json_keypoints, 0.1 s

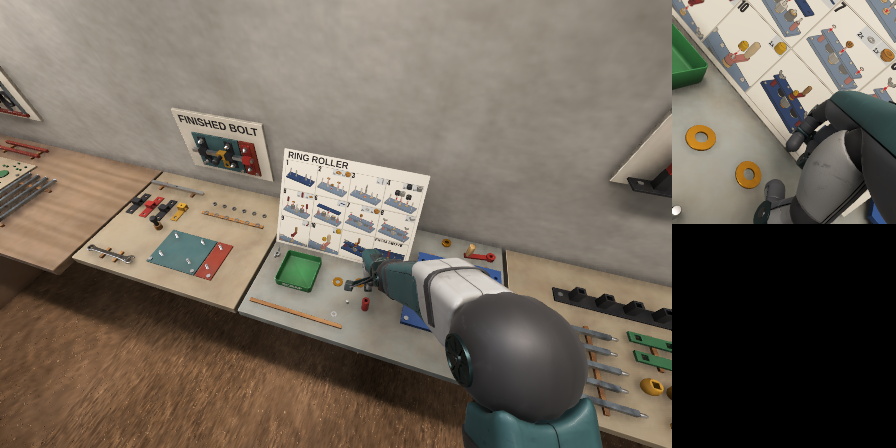R 225 608 47, -8 8 -99, 41 91 4, 20, tips 16 22 107, 17 72 107, 6 43 74. Base. Head 66 49. Camera -29 244 773, 27 60 -76, 91 -41 0
{"arm": {"points": [233.7, 598.8, 165.8, 216.4, 589.9, 45.7, 233.0, 626.7, 47.4], "thumb": [16.3, 22.3, 106.8], "index": [16.7, 72.0, 107.3], "middle": [6.5, 43.5, 74.4]}, "base": [0.0, 0.0, 0.000], "head": [1.150, 0.856]}

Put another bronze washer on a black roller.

{"arm": {"points": [225.0, 606.7, 146.5, 208.4, 598.2, 26.3, 224.4, 635.3, 28.3], "thumb": [16.2, 22.1, 106.8], "index": [16.2, 72.0, 107.2], "middle": [5.7, 43.4, 74.0]}, "base": [0.3, 0.0, 0.000], "head": [1.148, 0.856]}
